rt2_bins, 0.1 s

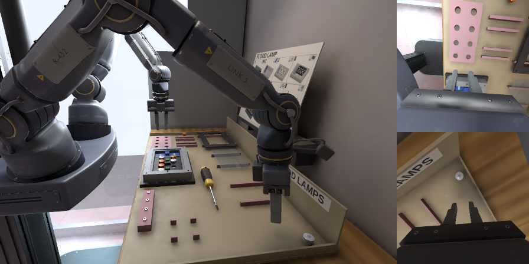R 598 -338 71, 10 -8 -99, -46 -89 3, 28. L 345 189 119, 0 0 -100, 100 0 0, 25. Base. Camera 369 -672 365, 15 94 -30, 99 -15 2

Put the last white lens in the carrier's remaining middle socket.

0 142 122 124 130 124 117 191 128 142 129 128 128 128 197 128 128 128
